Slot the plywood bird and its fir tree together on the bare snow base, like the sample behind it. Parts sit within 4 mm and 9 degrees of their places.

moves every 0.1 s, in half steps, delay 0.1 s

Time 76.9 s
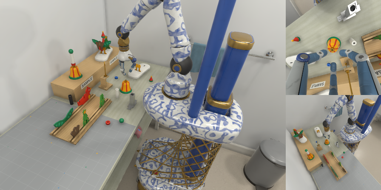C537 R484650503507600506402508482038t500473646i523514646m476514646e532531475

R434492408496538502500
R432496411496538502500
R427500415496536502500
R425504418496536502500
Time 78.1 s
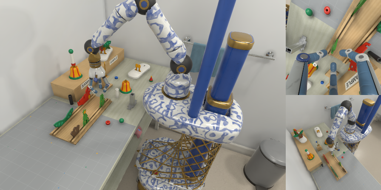C537 R452658464508600498407508536038t500473646i523514646m476514646e508542466

hold
hold
hold
R500508500t500504500i496498500m504498500
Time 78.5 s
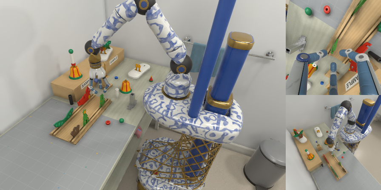C537 R452659464508600498407508536038t500473646i523514646m476514646e508543466

R500518500
R500534500499500502500m504498500
R500548500t500504500i496498500m504497500
R500554500t500504500i497498500m504497500
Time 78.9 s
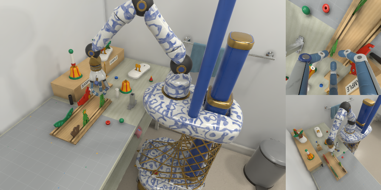C537 R452663464507600497407508536031t500477646i520512646m480512646e506544466

R500554500i497498500m504497500
R502548501t500504500i496497500m504498500
R502538501t500504500m504498500
R502524501t500504500i496498500m504498500
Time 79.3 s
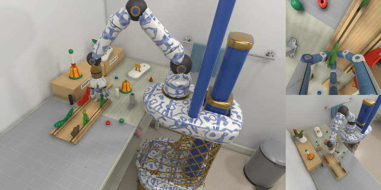C537 R452675464507600497407508536020t500482646i516509646m484509647e500550467

R500514500t500504500i496498500m504498500
R500506500t500504500i496498500m504497500
Rt500504500i496497500m504497500
Rt500504500i496497500m504497500
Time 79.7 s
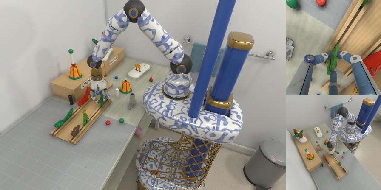C537 R452678464507600497407507536011t500486646i512507647m489507647e498552467

Rt500499500i496497500m500500499
Ri495497500
Ri495496499m499500499
Rt500504499i497498498m504498499
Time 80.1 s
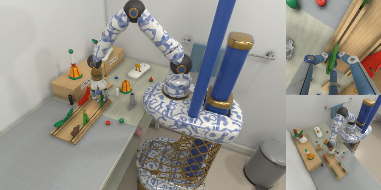C537 R452678464507600497407507536008t500485647i508505647m490506646e498552467

R500488500t500509497i495496496m508495497
R502472501t500512495i492494493m512493494
R504446505i492493494m509493495
R507424514
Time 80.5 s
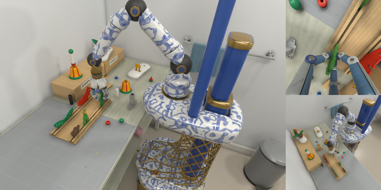C537 R452674464507600497407507536003t500487647i506505646m494505645e499550467

R517414536500502500500t500509496m506494496
R528420559i493493495
R537434578499502497500m506493496
R542450588499504497500
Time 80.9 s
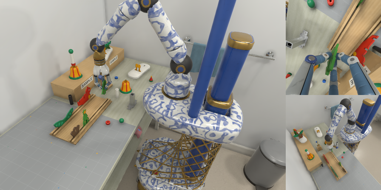C537 R456659471506600497407507537003t500487647i506505646m494505645e511541469

R544466592
R548476597501504498500
R547484599
R548490600500502500500i494492495m506493495
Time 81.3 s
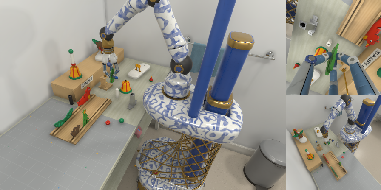C537 R466650494507600497409508540003t500487647i506504646m494505646e520536475

R548494600500504500500
R548496600
R548498600501504498500
R548498600
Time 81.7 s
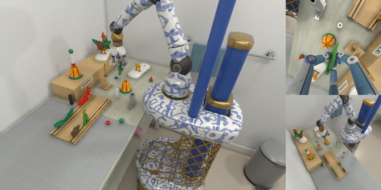C537 R476649515507600496409508541003t500487647i506504646m494505645e525536481

R548498600503504499500t500510495i494492496m505492496
R548496600
R548496600501502498500
R548498600501504498500
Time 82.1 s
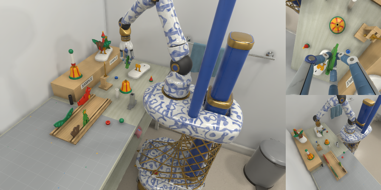C537 R486648536507600496410508544003t500487647i506504646m493504645e527538490

R548498597
R550498598502504501500
R548500600i496492496m505492496
R548502600500502500500
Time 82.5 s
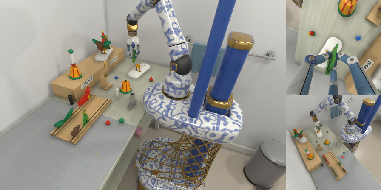C537 R496648558507600496412508546003t500487647i506504646m493504645e528542500

R550506598501504498500
R550512598
R546524596503504499500
R544534592
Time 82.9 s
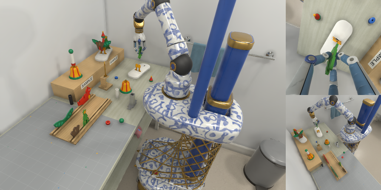C537 R507650579507600495413509548003t500487647i506504646m493504645e530551513

R537550578502502501500m504492496
R529564558502502501500
R515566532
R506558513
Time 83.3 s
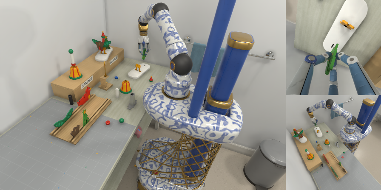C537 R514661594507600495414508550003t500487647i506504646m493504645e532565525

R501540503
R497524501
R498512499
hold
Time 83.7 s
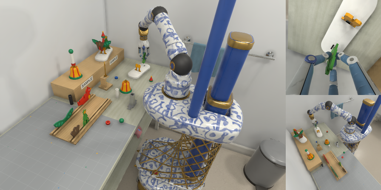C537 R514669595507600496414508550003t500487647i506504646m493504645e531570529

hold
hold
R498500499
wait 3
R502502501
R503506499
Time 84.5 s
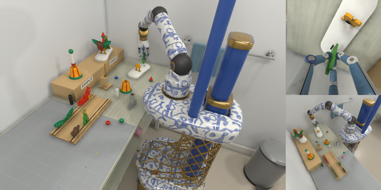C537 R514669595507600496414508550003t500487647i506504646m493504645e531570528

R503508499500502500500
R503508499
R504510501500502500500t501511494i496493496m503492496
R504510501500504500500
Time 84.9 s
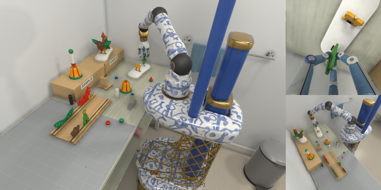C537 R515671595507600496414508550003t500487647i506504646m493504645e531571529

R504510501
R503510499501502498500
R503510499
R500510500
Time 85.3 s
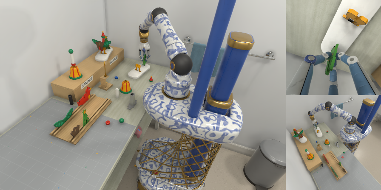C537 R515673595507600496415508552003t500487647i506504646m493504645e531572529

R500510500
R500510500
R500510500
R500510500
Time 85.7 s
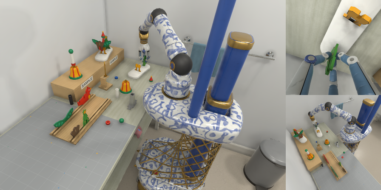C537 R515675595507600496415508552003t500487647i506504646m493504645e531573530

R500512500
R500512500
R500510500
R500508500
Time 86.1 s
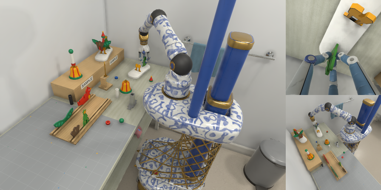C537 R515678595507600496415508552003t500487647i506504646m493504645e531574531

R501506498
R500500500
hold
hold
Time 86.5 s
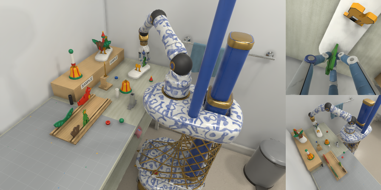C537 R515678595507600496415508552003t500487647i506504646m493504645e531575531

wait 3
Rt501510495i496494497m503495498
Rt500505498i498497499m501497499
Rt500499500i501500500m499500500
Ri501500500m499500500
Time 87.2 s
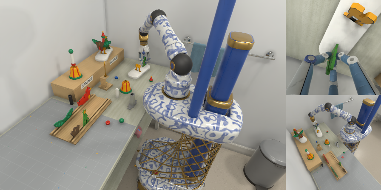C537 R515678595507600496415508552004t500486647i507504646m493504645e531575531

Rt500498500i502501500m498501500
Rt500498500i502501500m498501500
Rt500497500i504502500m496502500
Rt500494499i509505500m493504500
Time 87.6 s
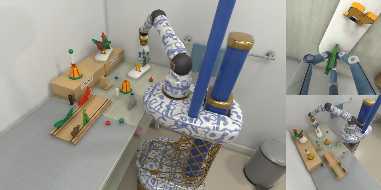C537 R515679595507600496415508552009t500483647i508505646m491505645e531575531

Rt500496499m493504501
Rt500499499
Rt500501500m497502501
Rm498501501
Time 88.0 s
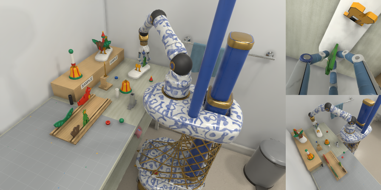C537 R515679595507600496415508552022t500480646i517510646m484509646e531575531

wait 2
R500486500t500496500i504502500m496502500
R500468500t500493500i507504500m493504500
R500444500
R499424497
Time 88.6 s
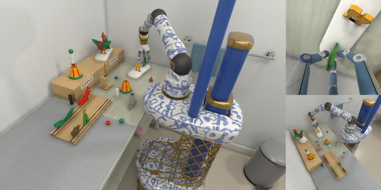C537 R515675595507600496415508552029t500477646i520511646m481511647e531573530

R492418483
R482424462
R469440436499498502500
R459456414
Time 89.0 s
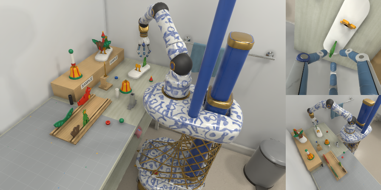C537 R514659591507600497415508552038t500473646i524514646m476514647e531562524

R455468402500498500500
R451476397498496499500
R451484397
R451488397499498502500
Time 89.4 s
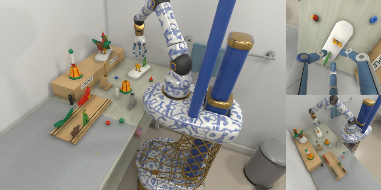C537 R505652571507600497414507550038t500473646i524514646m476514647e529549510

R451490397499498502500
R451490397497496501500
R450492399497496501500
R451492397499496502500
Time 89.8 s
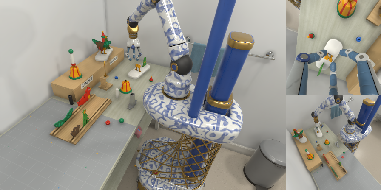C537 R494650549506600497413506548038t500473646i524514646m476514647e528541497

R451490397
R451490397500498500500
R451492397498496499500
R451494397497496501500
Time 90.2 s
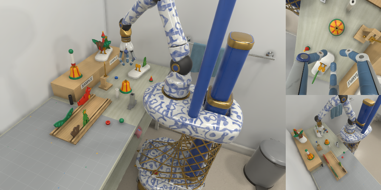C537 R484648527505600498412506546038t500473646i524514646m476514647e528536485

R451492397
R451492397499498502500
R451492397499496502500
R453492398499496502500
